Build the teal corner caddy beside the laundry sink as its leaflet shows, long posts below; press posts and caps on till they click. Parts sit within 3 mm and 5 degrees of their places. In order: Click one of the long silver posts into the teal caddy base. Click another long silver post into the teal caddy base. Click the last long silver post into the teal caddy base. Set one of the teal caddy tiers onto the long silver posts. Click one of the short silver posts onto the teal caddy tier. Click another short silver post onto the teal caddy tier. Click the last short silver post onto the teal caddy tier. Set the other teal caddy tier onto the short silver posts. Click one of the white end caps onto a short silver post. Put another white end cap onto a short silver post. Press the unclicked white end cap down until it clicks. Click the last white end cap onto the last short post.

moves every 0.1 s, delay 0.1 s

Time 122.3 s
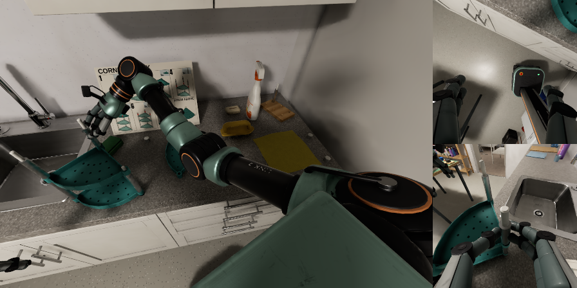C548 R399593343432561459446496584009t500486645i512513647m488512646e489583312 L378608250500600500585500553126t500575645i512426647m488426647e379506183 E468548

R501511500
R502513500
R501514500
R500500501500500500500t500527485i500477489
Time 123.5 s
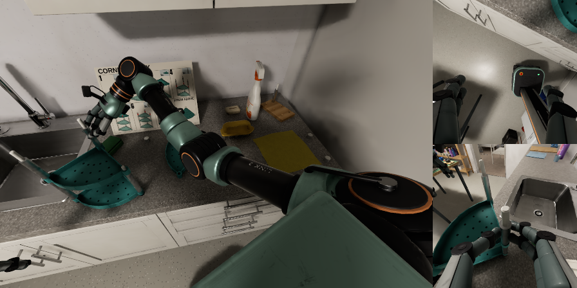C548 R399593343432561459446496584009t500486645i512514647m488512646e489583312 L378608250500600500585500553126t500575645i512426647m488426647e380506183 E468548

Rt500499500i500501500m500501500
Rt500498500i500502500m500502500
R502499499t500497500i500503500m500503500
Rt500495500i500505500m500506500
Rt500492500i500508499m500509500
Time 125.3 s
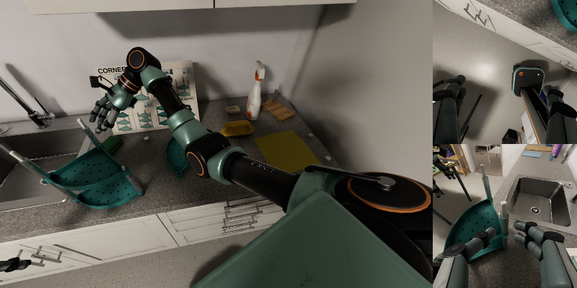C548 R407588348430561463451497587029t500476645i512523646m488523646e492585313 L378608250500600500585500553126t500575645i512426647m488426647e380506183 E468548

R534499516501517497500
R535503517501517497500
R537504519501518497500
R540505520501518497500
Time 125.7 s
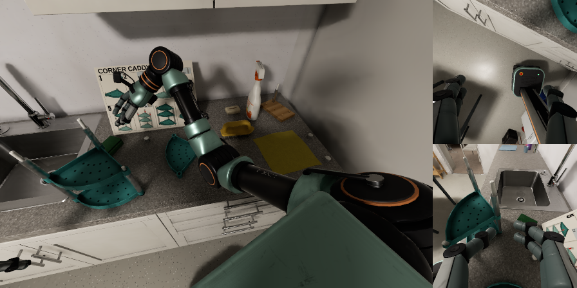C548 R423588357425565486479496598029t500476645i512523646m488523646e502598313 L378608250500600500585500553126t500575645i512426647m488426647e380506183 E468548

R540505520501518497500
R541506520501518497500
R541506520502518496500
R541507519502518496500
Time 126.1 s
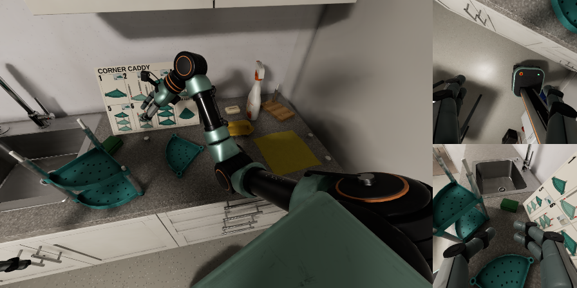C548 R438591365427568505502495600029t500476645i512523646m488523646e510604313 L378608250500600500585500553126t500575645i512426647m488426647e379506183 E468548

R543508520502518497500
R543508520502518497500
R543508519501518497500
R544508519502518497500
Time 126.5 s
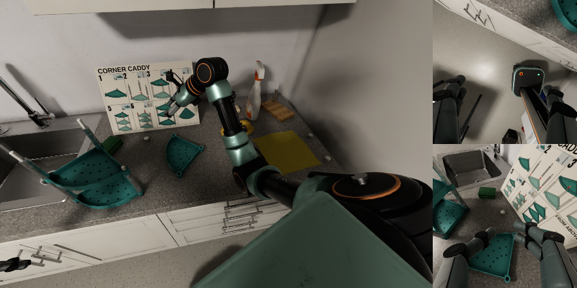C548 R456594375435571526529492595029t500476645i512523646m488523646e523610314 L378608250500600500585500553126t500575645i512426647m488426647e379506183 E468548

R544509519502519497500
R544510518502519498500
R545510518502518498500
R546510518502518498500
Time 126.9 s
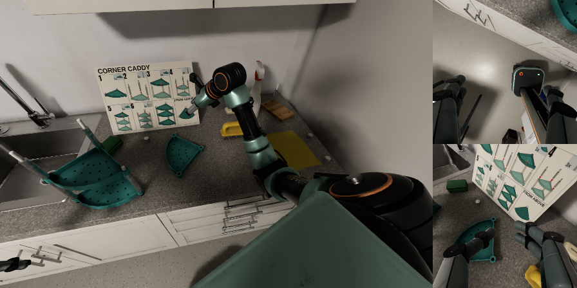C548 R476599384447572545555488583029t500476645i512523646m488523646e539613314 L378608250500600500585500553126t500575645i512426647m488426647e379506183 E468548

R546511517503518498500
R546512517503519498500
R547511516503519498500
R547511515503518498500
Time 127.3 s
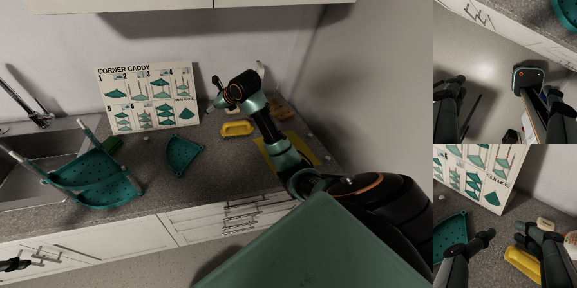C548 R496604392465571561575483564029t500476645i512523646m488523646e558613313 L378608250500600500585500553126t500575645i512426647m488426647e379506183 E468548

R547512515503518499500
R548513516504518499500
R548513515504517499500
R548512514504517499500
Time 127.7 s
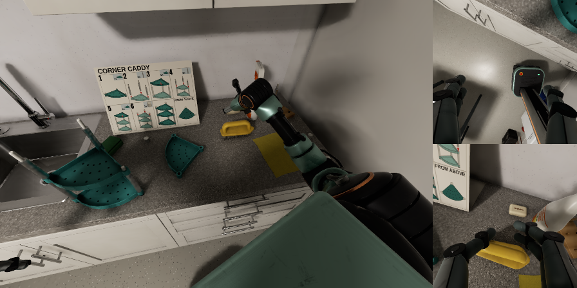C548 R517610399484568571589479541029t500476645i512523646m488523646e575609310 L378608250500600500585500553126t500575645i512426647m488426647e379506183 E468548

R550512514504518499500
R548513514504517500500
R548513515504516500500
R548512515504516501500
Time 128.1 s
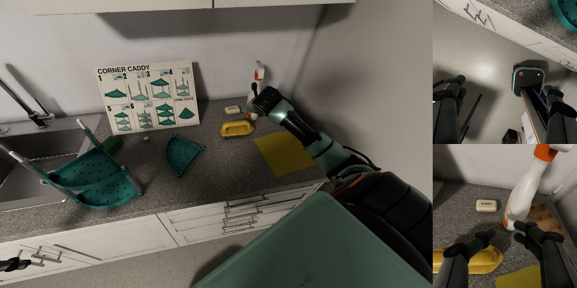C548 R539616406503564577596477515029t500476645i512523646m488523646e589601307 L378608250500600500585500553126t500575645i512426647m488426647e379506183 E468548

R548511515504515501500
R548510516504514501500
R547510518505513502500
R545507522505510503500
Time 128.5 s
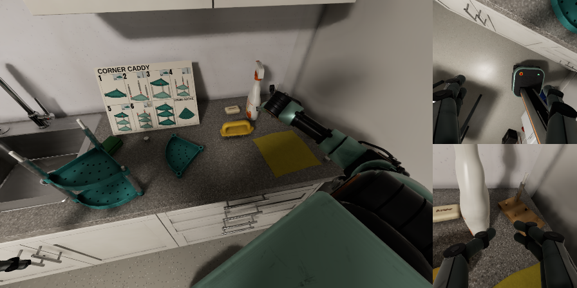C548 R560621414519560578597479492029t500476645i512523646m488523646e597594306 L378608250500600500585500553126t500575645i512426647m488426647e379506183 E468548

R543504528505506505500
R534497536505500508500
R522491542504494510500
R509489543504494510500
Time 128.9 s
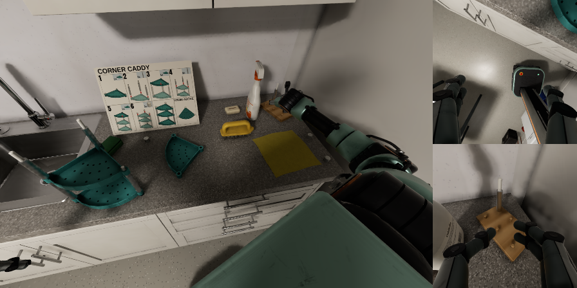C548 R577622429518556581598489486029t500476645i512523646m488523646e599589307 L378608250500600500585500553126t500575645i512426647m488426647e379506183 E468548

R497492538504498508500
R494499529503500505500
R496504519501501502500
R498503508
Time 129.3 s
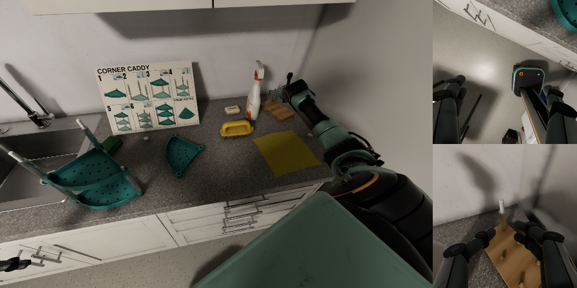C548 R578621444510555583599500488029t500476645i512523646m488523646e587593316 L378608250500600500585500553126t500575645i512426647m488426647e379506183 E468548

R499500501
hold
hold
hold
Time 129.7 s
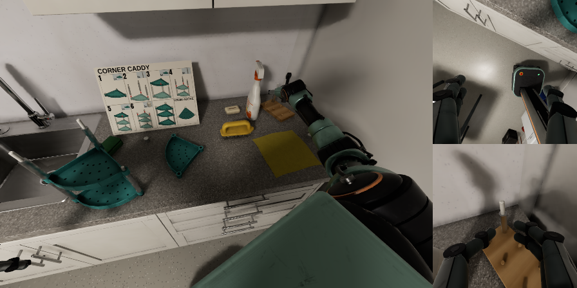C548 R577621445510555583599500488029t500476645i512523646m488523646e583594318 L378608250500600500585500553126t500575645i512426647m488426647e379506183 E468548

hold
R498499499
R497498498
R498498498
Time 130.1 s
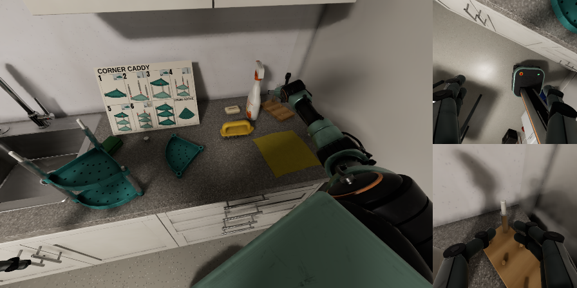C548 R577622445510555583599500488029t500476645i512523646m488523646e583595318 L378608250500600500585500553126t500575645i512426647m488426647e379506183 E468548

hold
hold
R502503506
R504507513501501500500
R504511518
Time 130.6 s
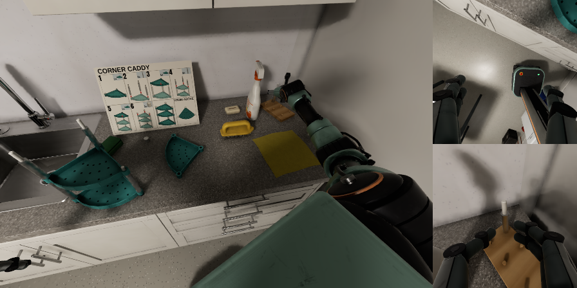C548 R577623448510554583599500488029t500476645i512523646m488523646e579595321 L378608250500600500585500553126t500575645i512426647m488426647e379506183 E468548

R503512519
R501511517
R501507512
R501503505
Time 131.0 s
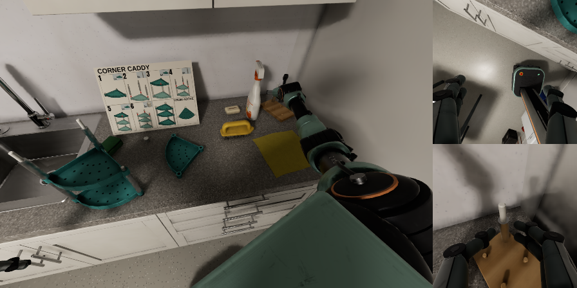C548 R578628455511554583599500487029t500476645i512523646m488523646e571592326 L378608250500600500585500553126t500575645i512426647m488426647e379506183 E468548

hold
hold
hold
hold
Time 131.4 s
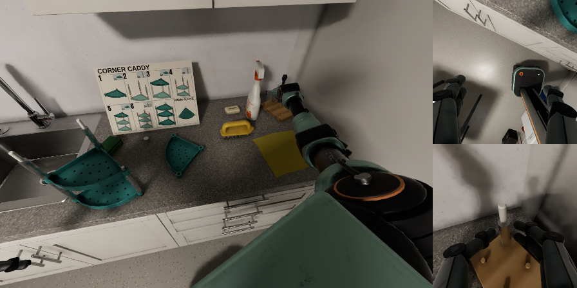C548 R578629456511554584599500487029t500476645i512523646m488523646e568591328 L378608250500600500585500553126t500575645i512426647m488426647e379506183 E468548

hold
hold
R501498498
hold
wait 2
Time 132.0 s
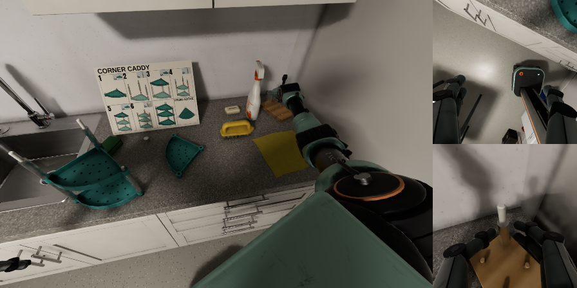C548 R579629456511554583599500487029t500476645i512523646m488523646e568591328 L378608250500600500585500553126t500575645i512426647m488426647e379506183 E468548

Rt500504500i500496500m500496500
hold
Rt500504500i500496500
Rt500504500i500496500m500496500
Rt500504500i500496500m500496500
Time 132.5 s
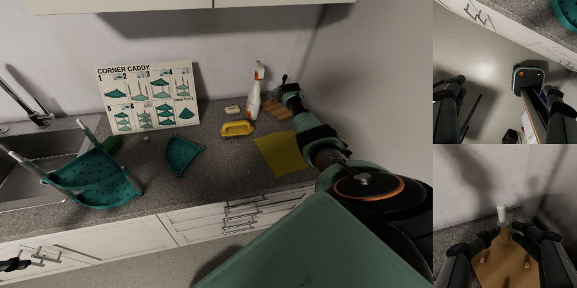C548 R579629456511554583599500487022t500480645i512519646m488519646e568591328 L378608250500600500585500553126t500575645i512426647m488426647e379506183 E468548

Rt500504500i500496500m500496500
Rt500504500i500496500m500496500
Rt500504500i500496500m500496500
Rt500499500i500501500m500496500
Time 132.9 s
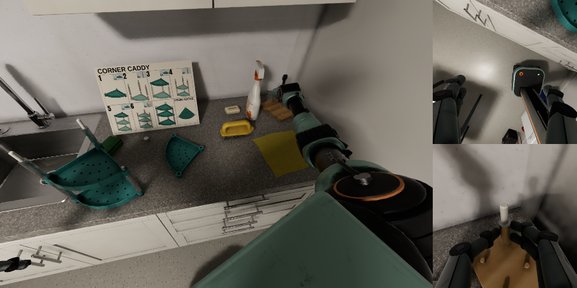C548 R579629456511554584599500487014t500484646i512516647m488514646e568591328 L378608250500600500585500553126t500575645i512426647m488426647e379506183 E468548

Ri500501500m500496501
Rm500499501
Rt500512496i500491497m500494498
R500499499t500522491i500483494m500486493
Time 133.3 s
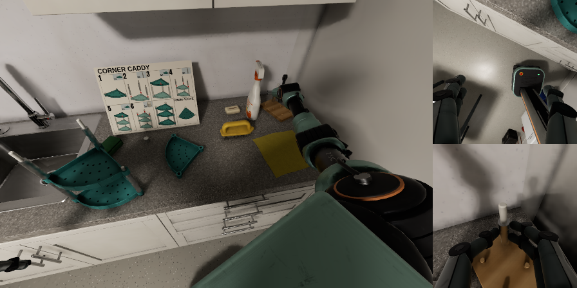C548 R579629456511554583599500487015t500482646i512516647m488512647e568591328 L378608250500600500585500553126t500575645i512426647m488426647e379506183 E468548

Rt500519492i500485494m500487493
Ri500485494m500487494
Rt500519491i500483493m500487494
hold
Rm500486494
Rt500520490i500482492
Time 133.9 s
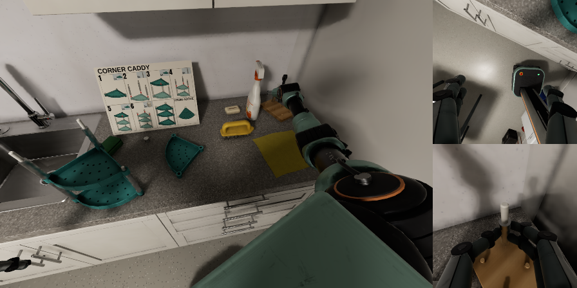C548 R579629456511554583599500487009t500486645i512515646m488511646e568591328 L378608250500600500585500553126t500575645i512426647m488426647e379506183 E468548

R500492498t500521489m500485493
R500480498i500481492
R501475490498499499500t500522489
R500479475493498499500i500480491m500484493
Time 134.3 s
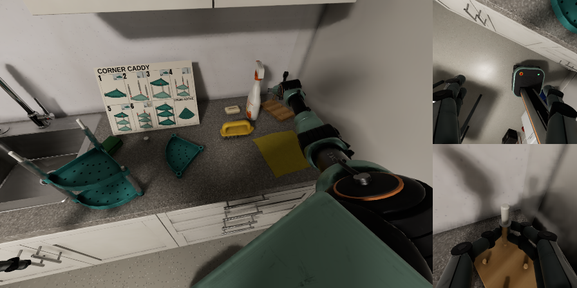C548 R579624456511554583599500487009t500487644i512515646m488511646e570591327 L378608250500600500585500553126t500575645i512426647m488426647e379506183 E468548

R499486461489498498500t500523488i500478490m500483492
R496493453487499497500t500525486i500477489m500481491
R494497449485501496500
R492498448485503496500
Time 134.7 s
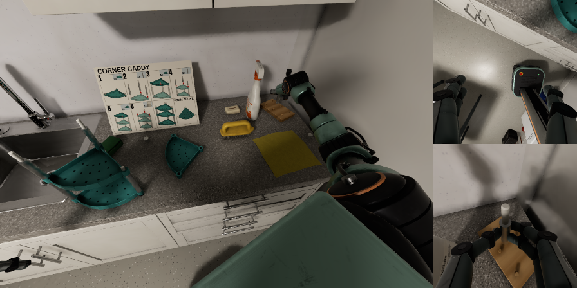C548 R577619436513569571599492489008t500487644i512515646m488511646e587591317 L378608250500600500585500553126t500575645i512426647m488426647e379506183 E468548

R489497449485502496500
R484494450485500495500
R478489457487496495500
R469482468490490495500
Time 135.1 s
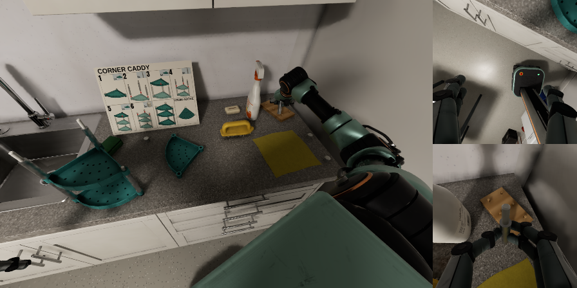C548 R571618417519579558598484490008t500487644i512515646m488511646e595587313 L378608250500600500585500553126t500575645i512426647m488426647e379506183 E468548

R464478481494486497500
R461478490499483500500
R461480495502482502500
R463482496503482503500
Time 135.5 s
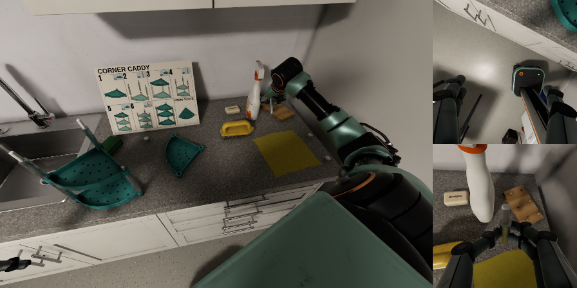C548 R553608410507582557597481516008t500487644i512515646m488511646e593588315 L378608250500600500585500553126t500575645i512426647m488426647e379506183 E468548

R464484495503482504500
R465487493504483505500
R464489490504483506500
R464490487504483507500
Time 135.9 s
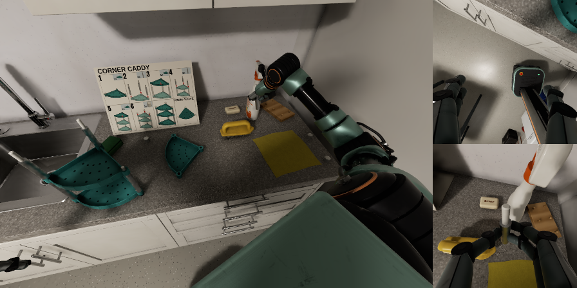C548 R539603408489579561591484537008t500487644i512515646m488511646e592588316 L378608250500600500585500553126t500575645i512426647m488426647e379506183 E468548

R465491485504484507500
R464493483503484507500
R464494481503483507500
R463494480503483508500
